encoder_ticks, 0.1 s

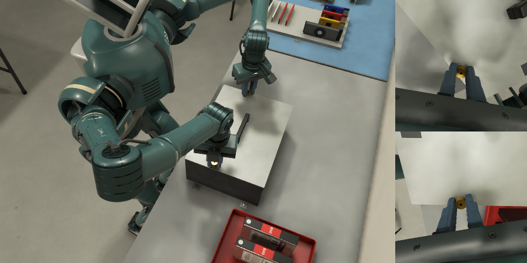R joints 127 37 -124 125 -70 67 152, 351 -136 147, -1 0 -100, 97 24 0, 17. L joints 100 49 -94 126 -83 89 -151, 354 160 147, 0 0 -100, -74 -67 0, 17. Torso joints 367. Base. Camera 514 -627 1017, -23 54 -81, 92 39 -1
3491,2466,639,3470,1253,2805,3772,17,3186,2601,975,3479,1107,3057,330,17,367,0,0,2048

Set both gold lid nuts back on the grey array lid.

3491,2466,638,3470,1252,2804,3773,27,3185,2601,975,3480,1106,3056,330,27,366,0,0,2048
